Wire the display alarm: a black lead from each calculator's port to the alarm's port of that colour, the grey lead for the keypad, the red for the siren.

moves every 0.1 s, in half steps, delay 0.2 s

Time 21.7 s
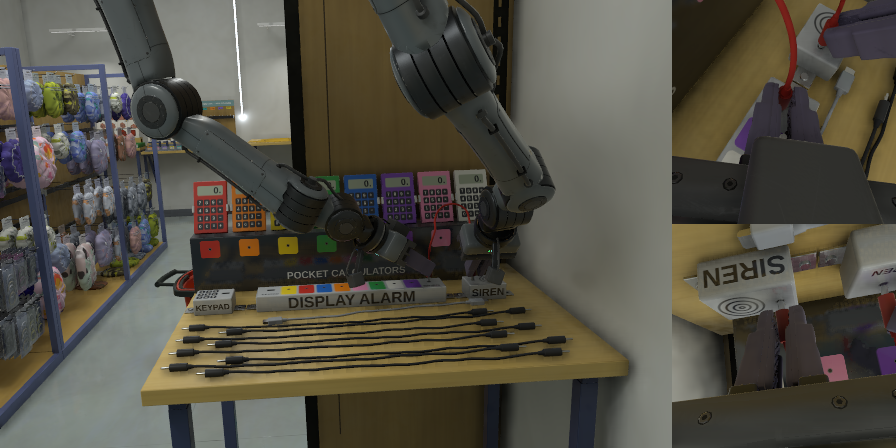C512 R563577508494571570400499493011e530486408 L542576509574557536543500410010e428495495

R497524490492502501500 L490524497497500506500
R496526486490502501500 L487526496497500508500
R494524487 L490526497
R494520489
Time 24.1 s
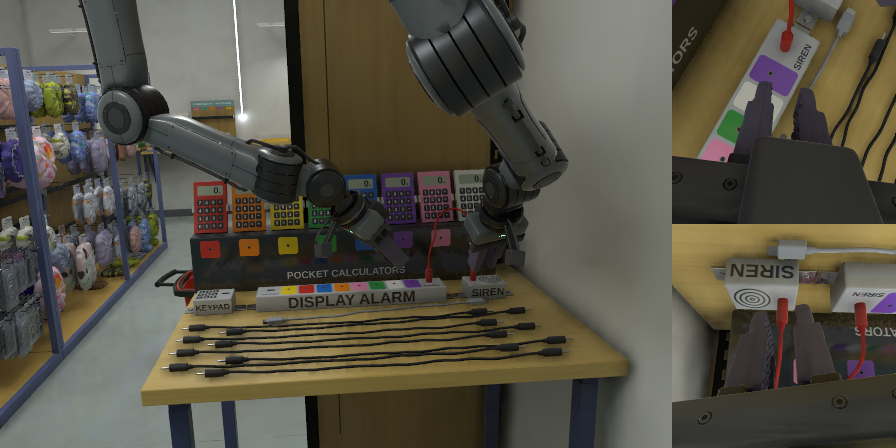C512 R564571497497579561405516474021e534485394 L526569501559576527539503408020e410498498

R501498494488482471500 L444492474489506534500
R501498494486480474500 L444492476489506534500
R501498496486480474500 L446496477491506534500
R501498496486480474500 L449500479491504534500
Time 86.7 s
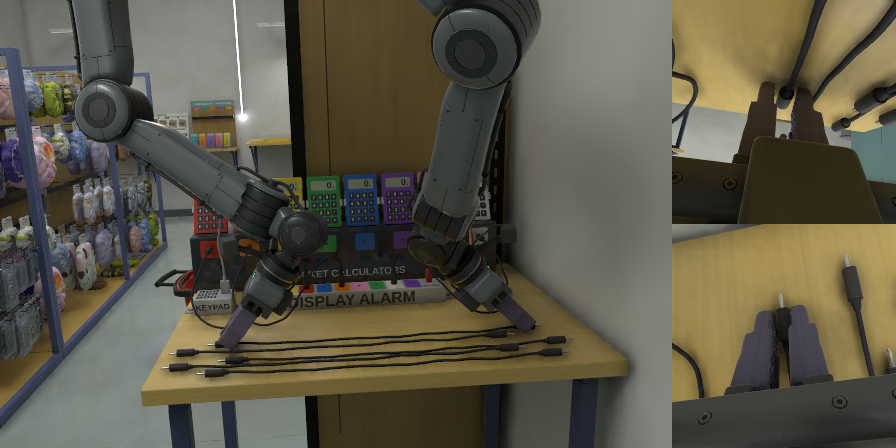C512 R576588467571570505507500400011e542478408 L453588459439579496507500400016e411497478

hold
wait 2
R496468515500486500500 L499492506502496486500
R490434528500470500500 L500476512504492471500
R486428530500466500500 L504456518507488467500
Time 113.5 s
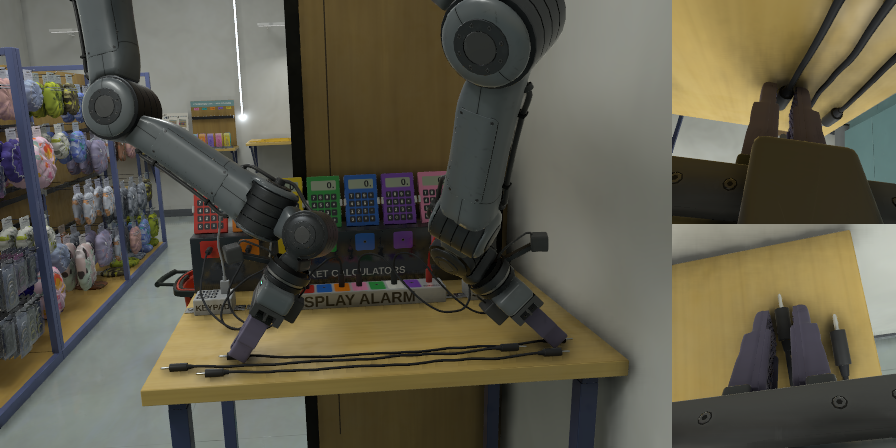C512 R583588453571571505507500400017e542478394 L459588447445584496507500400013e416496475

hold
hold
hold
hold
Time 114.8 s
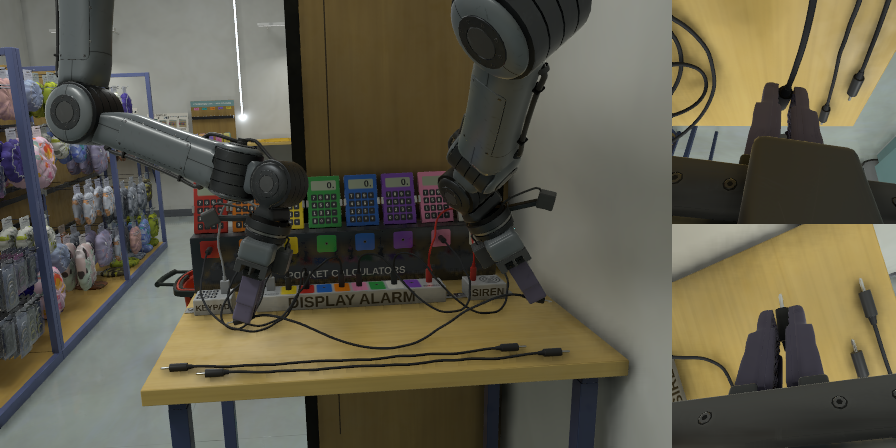C512 R576573462550586507490514401011e543476383 L462575456471596498486493401010e397497484

R446480534514516526500 L532474540500534488500
R444482534514518526500 L534474542503536490500
R446482534514518526500e444536516 L536474539505536489500
R446480534514516526500 L536476539505534491500
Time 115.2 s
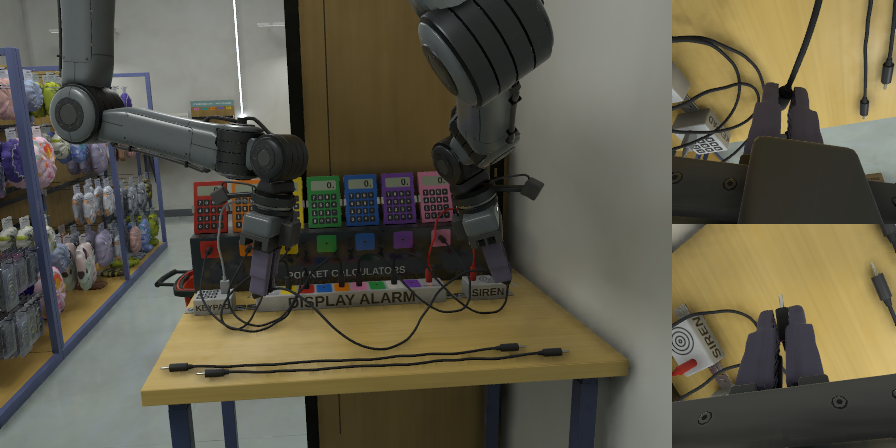C512 R565567470533594512474521406011e535482382 L469568465482598503460496408010e395497491

R444480534514516526500 L536476537503534492500
R446480534514516526500 L536474537503536490500
R444482534514516528500 L536474539505536491500
R443482536514516528500 L536474539509534493500
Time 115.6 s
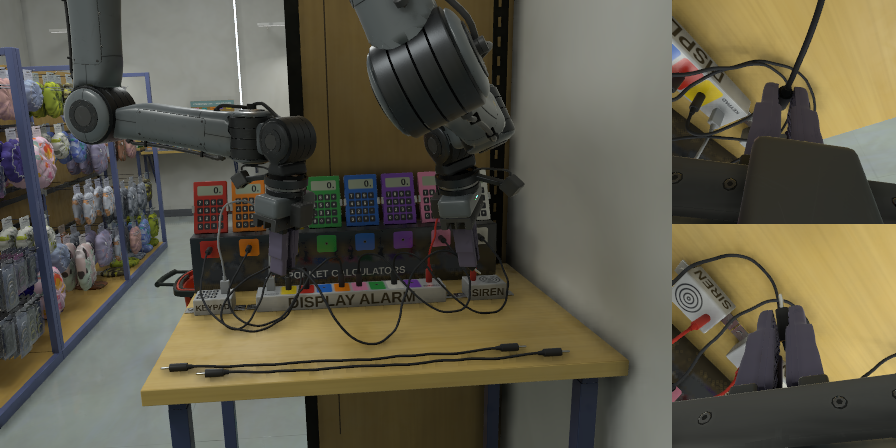C512 R553563477516597519457524413011e523489386 L477562473491599510437502423010e398497497

R444480534514516526500 L538474537511534494500
R444480534514516526500 L536474537512536496500
R444480536514516526500 L536474537509536495500
R443482536514516526500 L534476540509534495500
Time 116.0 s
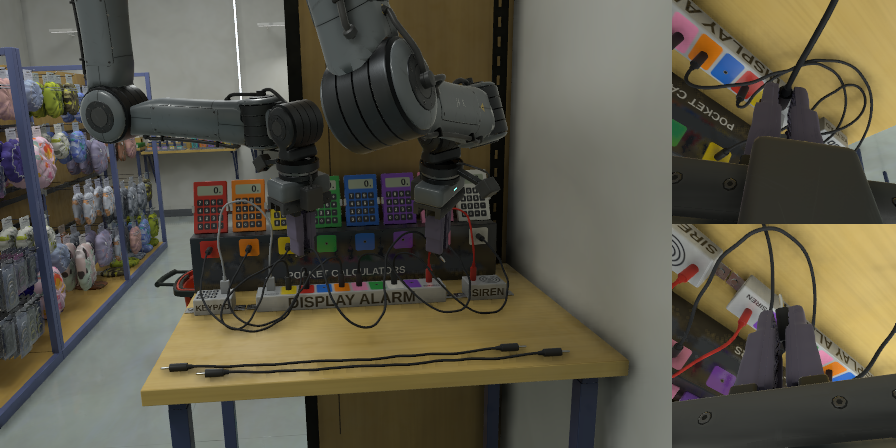C512 R540558485498596529442523422011e512494392 L485556482500598518418510443010e402497503

R445484540514516526500 L528482544512534496500
R450488545514516526500e462506530 L525488549516532498500
R452496557514516526500e467504535 L519496564520528501500
R453506565516516526500e474502534 L509506578525526507500
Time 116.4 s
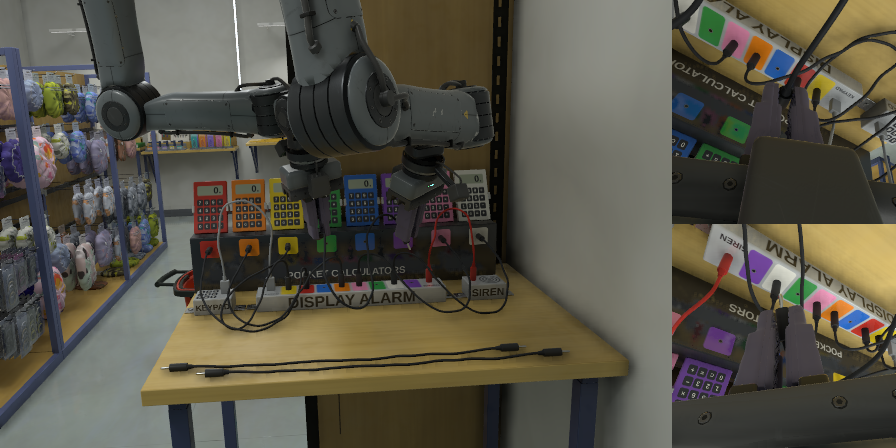C512 R529555492486591539430518431011e503496398 L491552490508597524408516465010e406496510

R464526560516516526500e482502529 L504520582525524509500
R474546546516516526500e487500524 L499532579525522509500
R485566524516516526500 L497550563525510509500
R494580503514516524500 L497562549523498509500
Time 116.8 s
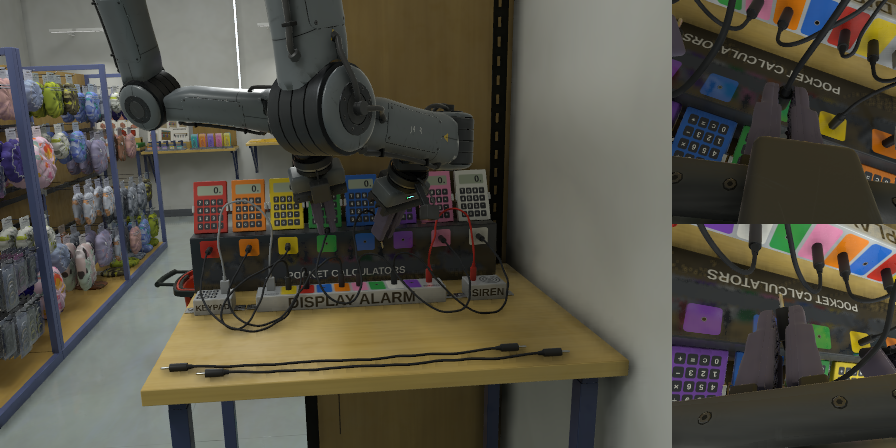C512 R519557505473582551419509442011e497497406 L494554506511591539402517488010e412491524

R502568486508510515500 L499548536517494506500
R503544481 L497526533510496503500
R501520490500502500500 L497510521
R499506496 L499502506
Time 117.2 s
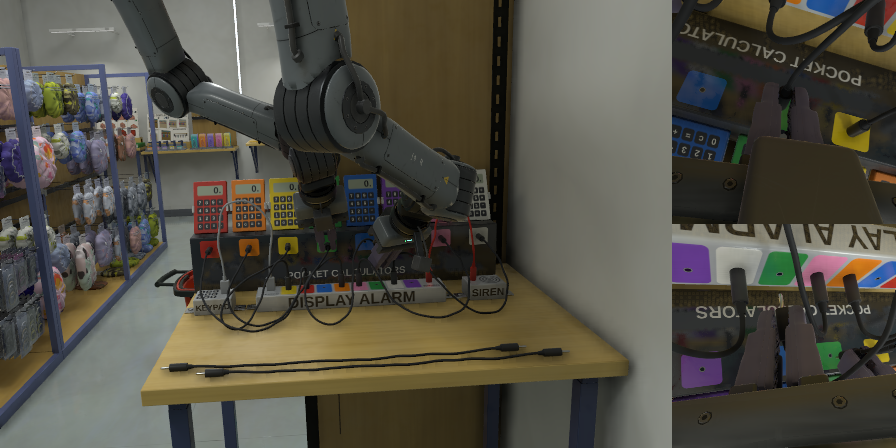C512 R517573507465571562413500451011e498497409 L493565519507583555401512493010e422486533

hold
hold
hold
R500506500 L501500504500498500500
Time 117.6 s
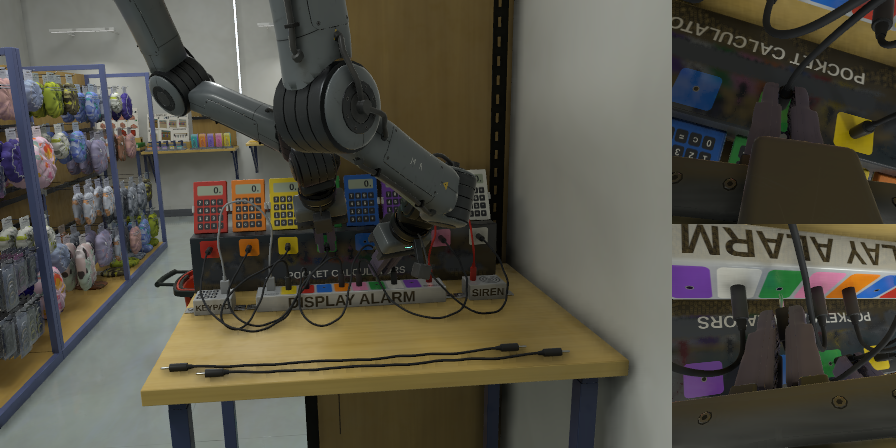C512 R517574506466571562412500452011e498497408 L493566520506583556401512493010e423485534

R500512500 L499500510
R500514500 L500498514500498500500
R500514500 L498498516
R500516498498500498500 L499500518502500500500
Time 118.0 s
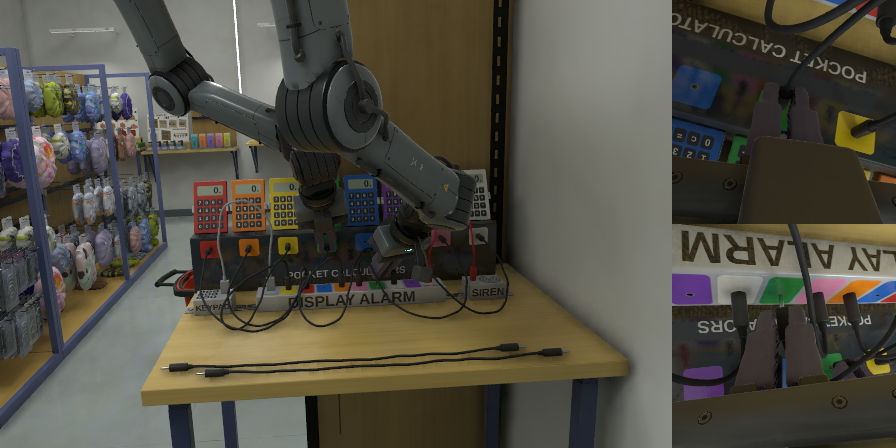C512 R517576506466571562412500452011e499496408 L493566522506583556401512492010e423485534

R499520496496500499500 L497498525504498501500
R499522494494500499500 L496496529506498501500
R499526492492500499500 L495496533508498501500
R497524494 L495498533
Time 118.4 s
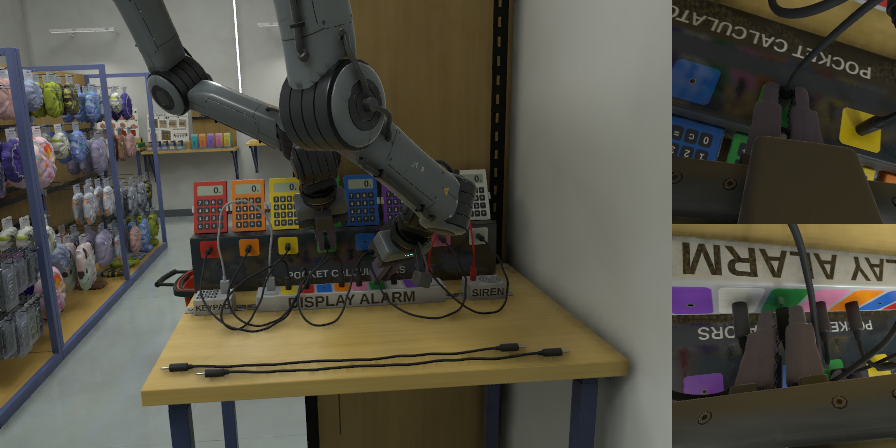C512 R517578506466571562413500452011e500496409 L493566524505583555401512492010e422484535

L497500525
R498510498498502498500 L498502512502498502500
R498500500500500500500 L500500500498500500500
R498498502500500500500 L500500498
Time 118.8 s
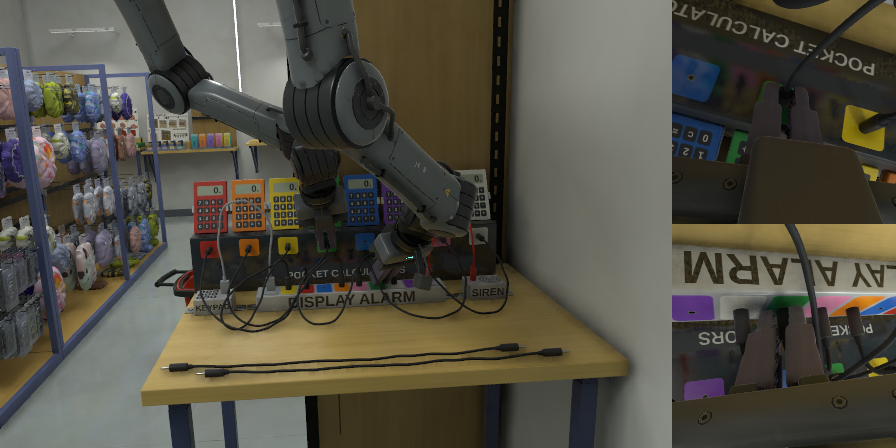C512 R517579506466571562413500451011e501496410 L493566525505582556401512492010e422484536

hold
hold
R498498502502500502510 L500500498498500500510
R498498502502500502506 L500500498498500500505
hold
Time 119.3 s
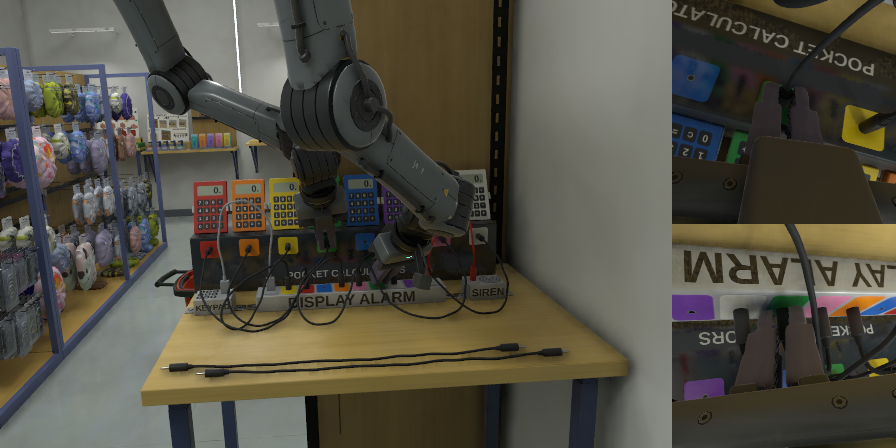C512 R517579506466571561412500452011e500496409 L493566525505583556401512492010e422484536

hold
R502500500500500500500
hold
R500502500
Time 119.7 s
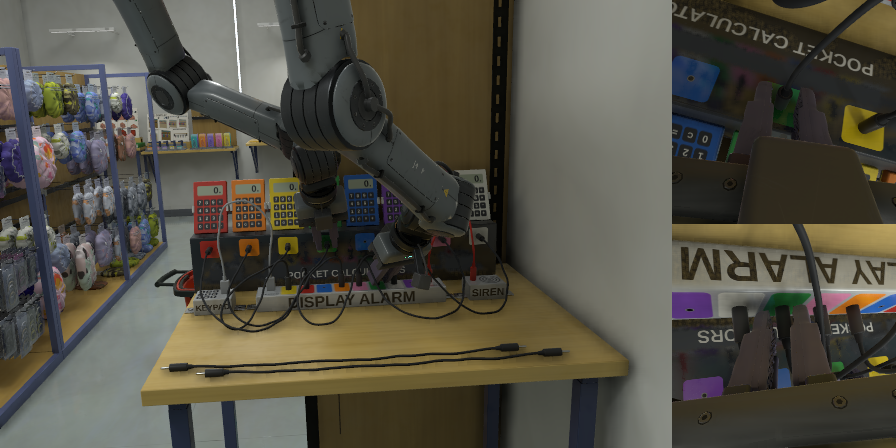C512 R517579506466571562412500452017e500496410 L493566525505583555401512492020e422484535

hold
R506486487497496494500 L502500484
R522460467492490487500 L504498455498502498500
R531452447489486479500e492504455 L504496431494500497500
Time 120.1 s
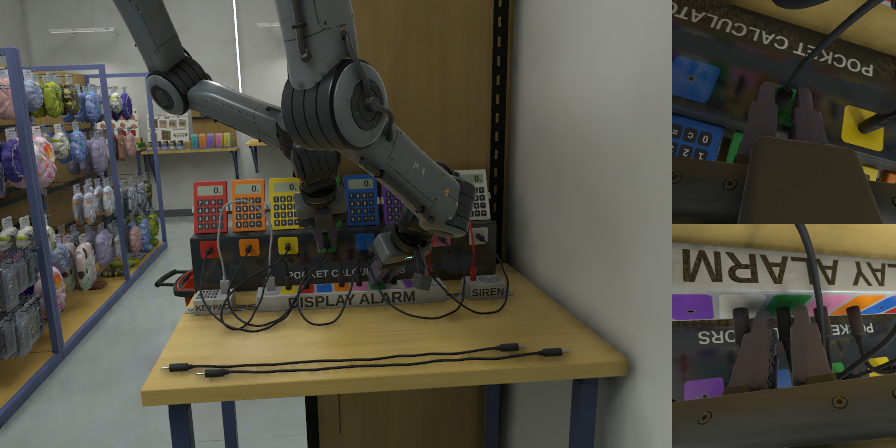C512 R517579506466571562412500452017e500496410 L493566525505583555401512492015e422484535

R530460443489484477500 L504490425487496496500
R527474448486482476500 L503482423481490495500
R528484452484482474500 L503474421477482493500
R526488452484482474500 L499472421475478493500
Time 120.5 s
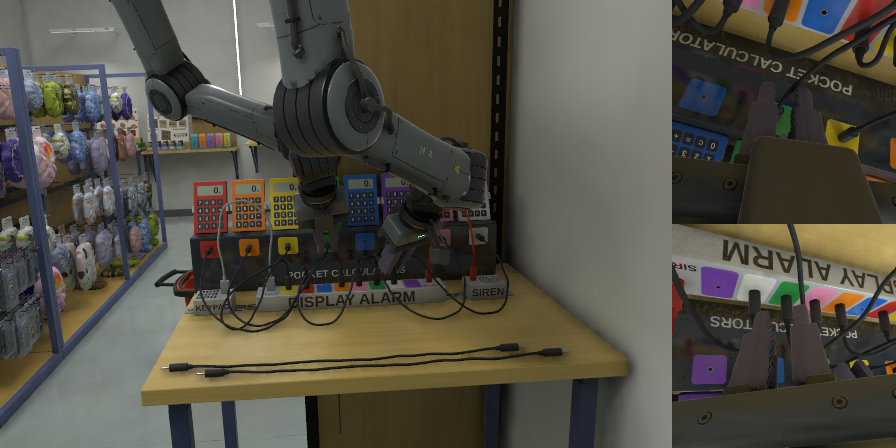C512 R523570497471579553418508443017e499497400 L494564511507586551401513490015e422487530

R523492450486480474500 L491476422475476493500
R525492450486480474500 L484484428477474493500
R527492450484482474500 L475494437479474493500
R526492452484482474500 L468500444481472495500
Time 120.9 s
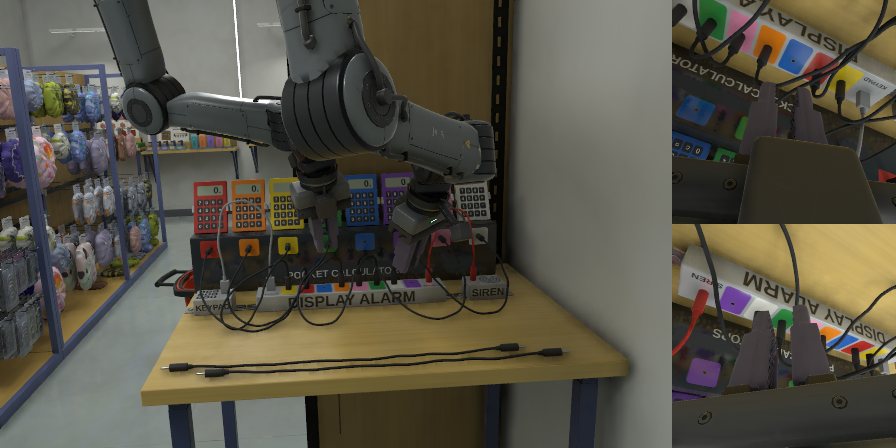C512 R528567486482590540430517431017e503496392 L493559494504594534405515472015e414494516

R524492452486482474500e513492462 L462504447484468498500
R525494450486482474500 L460504443484468500500
R525494450484482474500 L458504443486468500500
R526496454484480474500 L458504443488468502500
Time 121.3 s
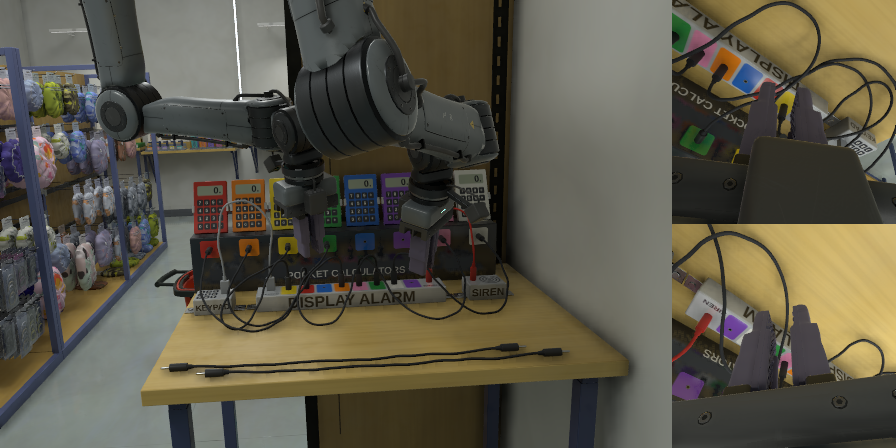C512 R534565476494595529443521421017e506494383 L487558482502598522413513452015e406496507

R524500456486480474500 L458504445488468504500
R524504458486482474500 L460504443488466504500
R523508462486482474500 L460508445493466505500
R524512466486482474500 L461512449495466509500
